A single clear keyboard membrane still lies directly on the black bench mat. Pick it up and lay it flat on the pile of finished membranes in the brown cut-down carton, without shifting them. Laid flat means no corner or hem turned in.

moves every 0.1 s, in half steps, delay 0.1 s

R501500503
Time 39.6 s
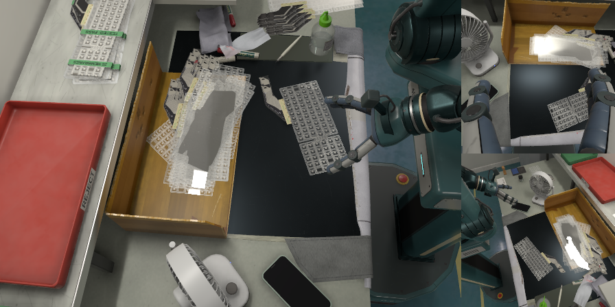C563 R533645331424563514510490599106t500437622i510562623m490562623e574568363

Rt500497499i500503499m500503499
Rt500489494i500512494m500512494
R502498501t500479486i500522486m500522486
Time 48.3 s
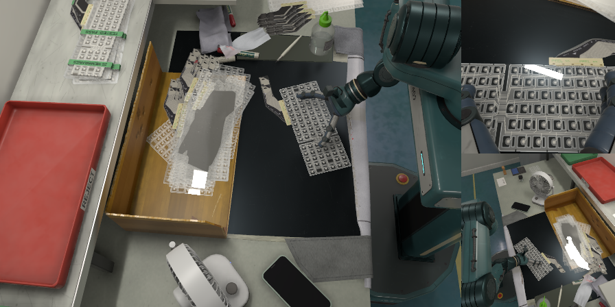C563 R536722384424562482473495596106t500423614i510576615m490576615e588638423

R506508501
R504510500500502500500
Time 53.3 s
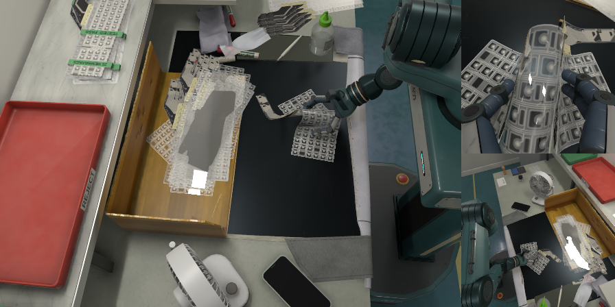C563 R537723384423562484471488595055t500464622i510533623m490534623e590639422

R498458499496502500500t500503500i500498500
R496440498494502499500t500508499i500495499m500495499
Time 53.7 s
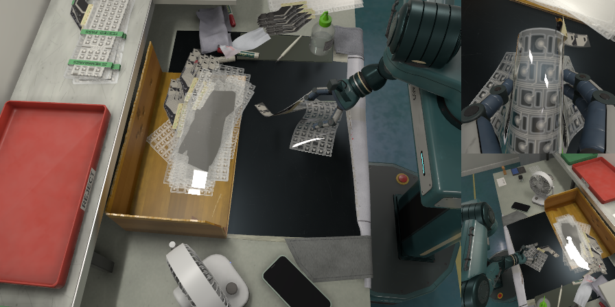C563 R537710384424563483472492596047t500469622i510530623m490531623e589627424

R484402502492506499500i500495500m500494500e461374451
R476400500491506500500t500504500i500496500m500495500e440352394
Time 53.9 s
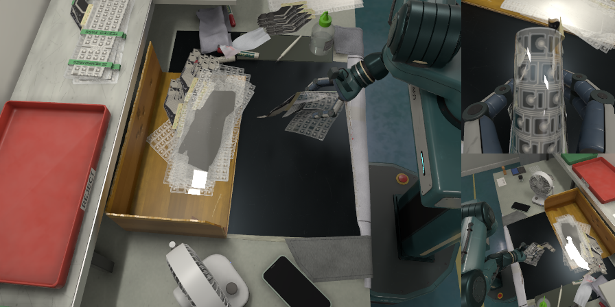C563 R535700385424563483475496597039t500473622i510526623m490528623e584613420

R472410494492504499500e436368379
R468428494492504499500e441406403
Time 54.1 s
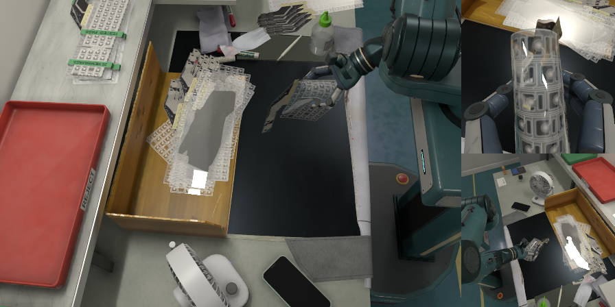C563 R532690385424563482476499597036t500475622i510525623m490526623e577598407

R473450501i500498500e458444437
R486476502497502503500e482478472
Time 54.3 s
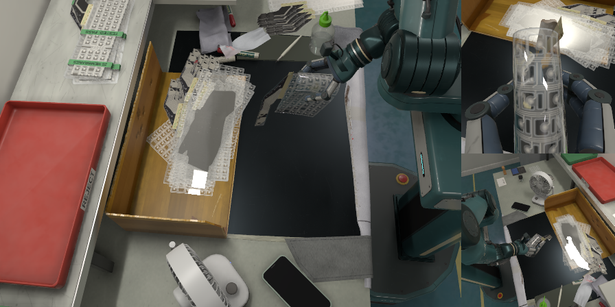C563 R529684384425563482477501597035t500475622i510524623m490525623e572591399

hold
hold
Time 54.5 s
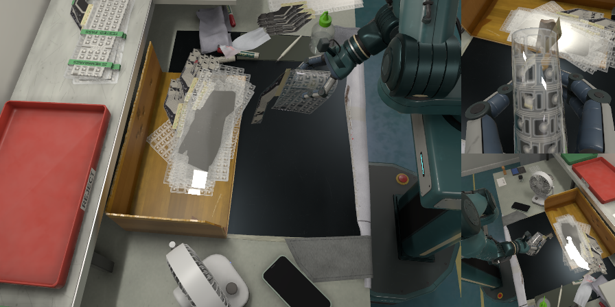C563 R528683384424562482478502597035t500475622i510524623m490525623e572591398

hold
Rt500500501
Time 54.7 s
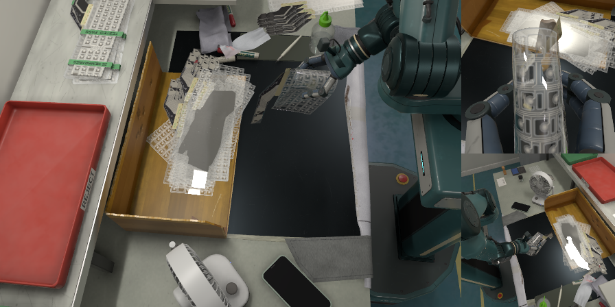C563 R528683384424562482478501597034t500475622i510524623m490525623e572591399

R502500501
hold
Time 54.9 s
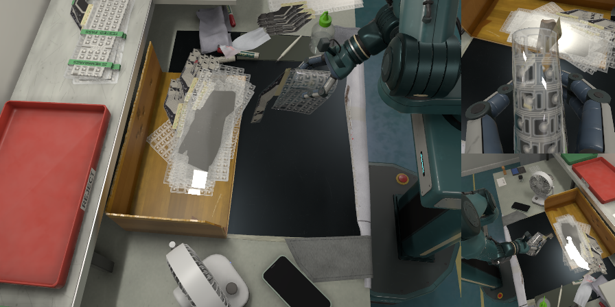C563 R528683384424562482478501597035t500475622i510524623m490525623e572591399

R503500503
Rt500501499
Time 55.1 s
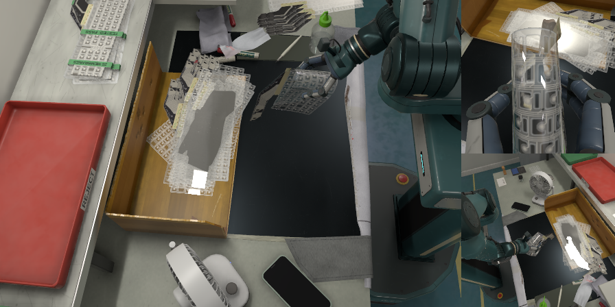C563 R528683385424562482478501598035t500474623i510524623m490525623e572591399

Rm500499500
R501500498
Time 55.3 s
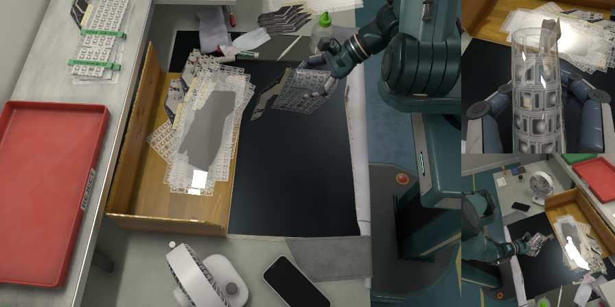C563 R528683385424562482478501597035t500475622i510524623m490525623e572591399

hold
hold
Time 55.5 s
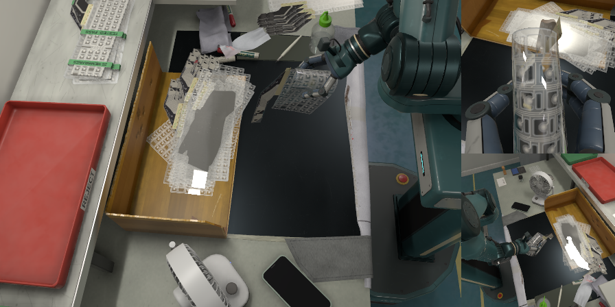C563 R528684385424562482478501597035t500475622i510524623m490524623e572591399

hold
hold
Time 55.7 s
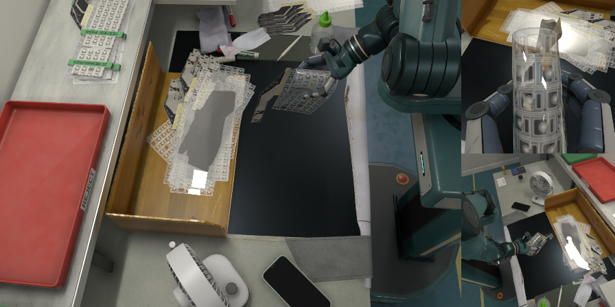C563 R528684385424562482478501597035t500475622i510524623m490524623e572591399

R483498512500504500500
R462496525500510500500
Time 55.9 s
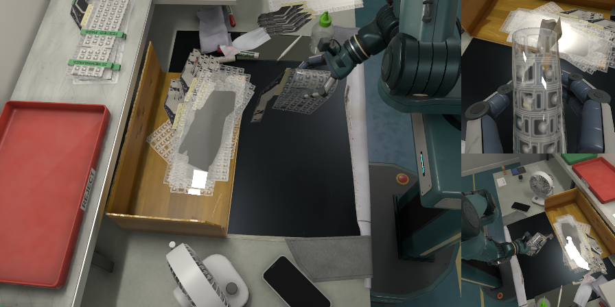C563 R527683386424562483479501598035t500475622i510523623m490524623e570591399

R443496533502514501500
R428494542501518503500
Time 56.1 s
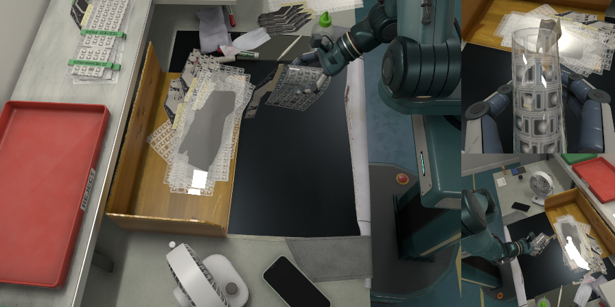C563 R521683389423562486483501599035t500475622i510523623m490524623e565590397

R418494546501522503500
R412494548501524503500
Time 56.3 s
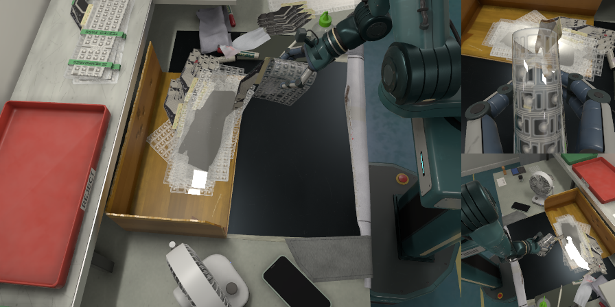C563 R512683394422562492491501600035t500475622i510523623m490524623e557590394

R409496546503524503500
R409496542502522505500
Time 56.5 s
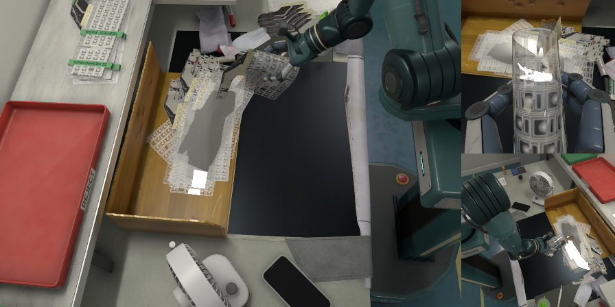C563 R502682400421561499499501600035t500475622i510523623m490524623e550591391

R407500537500522504500e449522448
R405506531501524503500e446528449
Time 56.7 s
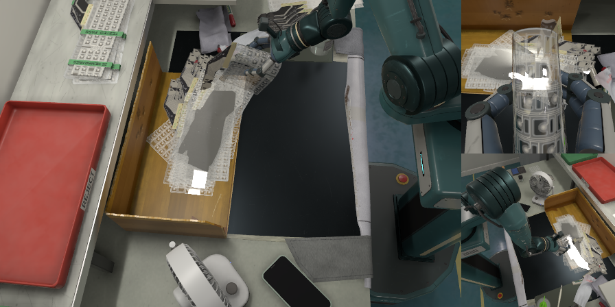C563 R491682404420560504506501600035t500475622i510523623m490524623e544593387

R406514513503524503500e443534457
R409528498503522503500
